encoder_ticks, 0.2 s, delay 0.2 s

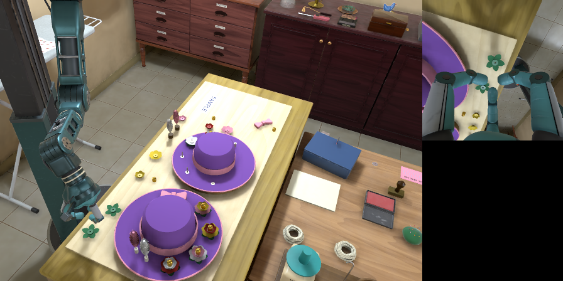R joints 91 25 78 28 -75 135, 120 -490 94, 0 0 -100, -69 72 0, 21, tips 0 -19 136, 16 9 136, -16 9 136. Torso joints 837. Base. Camera 351 -1162 1001, 13 72 -68, 99 -13 5
3085,2337,2938,2365,1195,3582,21,0,-19,136,16,9,136,-16,9,136,837,0,0,2048

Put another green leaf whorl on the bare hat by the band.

3095,2335,2827,2388,1296,3521,21,0,-18,136,17,9,136,-17,9,136,837,0,0,2048
